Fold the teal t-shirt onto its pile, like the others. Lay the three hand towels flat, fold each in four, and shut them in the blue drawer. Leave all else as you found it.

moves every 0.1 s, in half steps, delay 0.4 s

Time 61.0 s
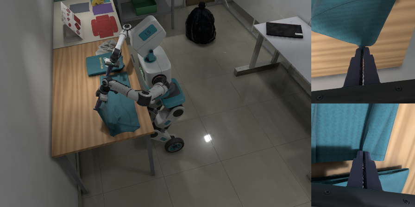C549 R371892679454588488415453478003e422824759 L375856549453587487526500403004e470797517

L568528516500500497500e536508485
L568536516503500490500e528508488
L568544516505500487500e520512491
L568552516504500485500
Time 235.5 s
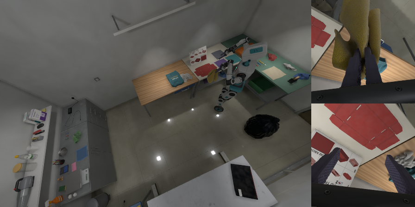C561 R732872662457587525451501413100e825824689 L686860561456588516466500406009e704826484

B500500570
B500500568
B500500566
B500500563
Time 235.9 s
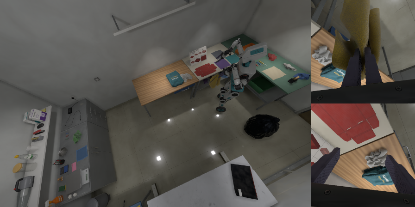C561 R711872642452587514472501404100e795824689 L690860533454588505489500401008e725826462

B500500560
R501500502 B500500557
B500500555
B500500552
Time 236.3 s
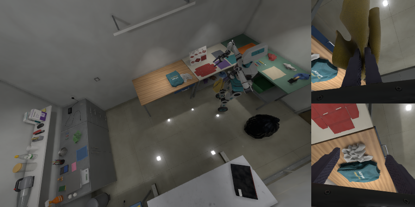C561 R697872620450587504492501400100e768824684 L698860510454588495510500400008e748826447

B500500549
B500500545
L498500501 B500500542
B500500539
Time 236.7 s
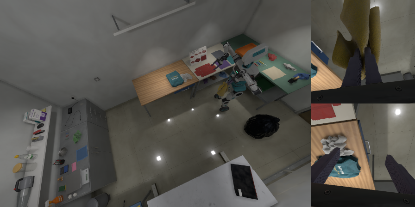C561 R688872600450587496510501400100e747824675 L709860492455588487527500404008e769826438

B500500536
B500500532
B500500529
B500500525
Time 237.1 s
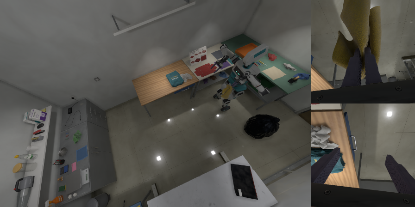C561 R684872584451587489523501403100e732824666 L719860479457588481540500408008e787826434

B500500522
R499500503 B500500518
L499500503 B500500514
B500500511
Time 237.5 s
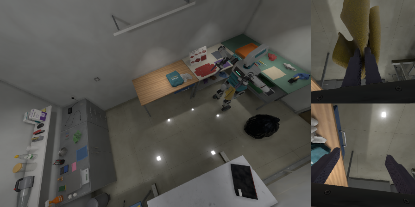C561 R683872572453587484533501405100e722824658 L728860471459588477549500413008e800826433

B500500507
B500500503
B502500501
B505500500
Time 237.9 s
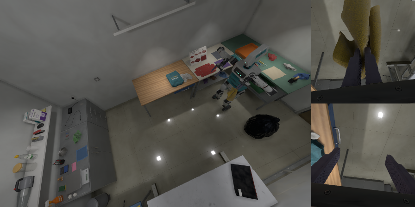C561 R682872566453587482537500407100e717824653 L733860467460588475553500415008e807826433

B509500500
L499500498500500500500 B513500500
B518500500
B522500500
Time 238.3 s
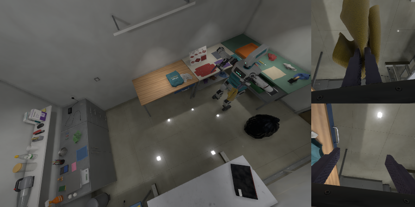C561 R682872564454587481538500408100e715824652 L733860467461588475554500416008e809826433

B526500500
B530500500
R500500500 B534500499
B538500499
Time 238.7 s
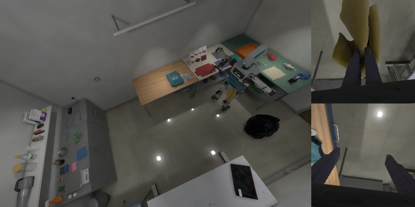C561 R675872561454586481538500408100e708824649 L726860464461588475554500416008e801826429

B541500500
B545500500
B548500500
B551500499
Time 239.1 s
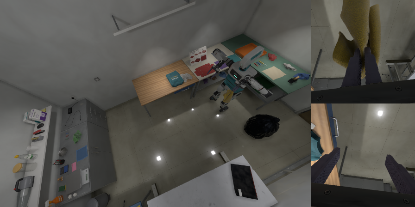C561 R663872557453587481538500408100e698824645 L714860459461588475553500415008e792826426

B554500499
B557500500
B560500500
B563500499
